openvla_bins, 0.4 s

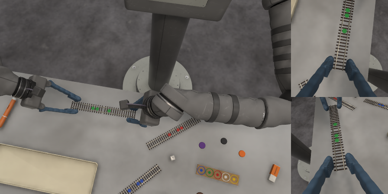R -253 28 771, 68 31 67, -15 95 -28, 29. L -44 60 766, -44 19 88, 15 -95 28, 29. Camera 838, 1 -28 -96

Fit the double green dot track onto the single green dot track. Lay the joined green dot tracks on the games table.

135 129 128 128 128 128 0 128 128 128 128 128 128 0
